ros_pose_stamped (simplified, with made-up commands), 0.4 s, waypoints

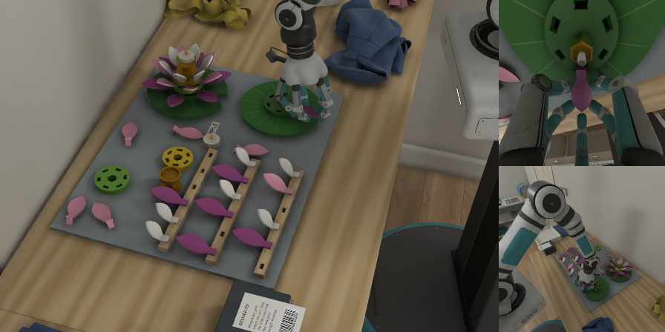R 432 -68 63, -19 17 -97, -97 11 21, 44, tips 0 -34 145, 31 -11 146, 10 16 146, -21 30 147, -20 -5 147. Base. Camera 556 1301 1246, 0 -71 -71, -100 -3 3
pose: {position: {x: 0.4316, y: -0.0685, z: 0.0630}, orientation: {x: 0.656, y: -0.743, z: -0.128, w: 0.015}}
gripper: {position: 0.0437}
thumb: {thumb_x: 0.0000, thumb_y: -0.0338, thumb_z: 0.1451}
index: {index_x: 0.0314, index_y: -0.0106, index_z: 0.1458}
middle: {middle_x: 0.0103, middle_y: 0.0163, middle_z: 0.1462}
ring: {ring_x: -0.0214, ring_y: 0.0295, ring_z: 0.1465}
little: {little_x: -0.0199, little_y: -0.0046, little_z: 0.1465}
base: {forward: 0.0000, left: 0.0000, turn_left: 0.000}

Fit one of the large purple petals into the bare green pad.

pose: {position: {x: 0.4323, y: -0.0692, z: 0.0615}, orientation: {x: 0.656, y: -0.744, z: -0.128, w: 0.015}}
gripper: {position: 0.0581}
thumb: {thumb_x: 0.0000, thumb_y: -0.0498, thumb_z: 0.1441}
index: {index_x: 0.0403, index_y: -0.0136, index_z: 0.1438}
middle: {middle_x: 0.0153, middle_y: 0.0233, middle_z: 0.1451}
ring: {ring_x: -0.0213, ring_y: 0.0295, ring_z: 0.1465}
little: {little_x: -0.0280, little_y: -0.0075, little_z: 0.1456}
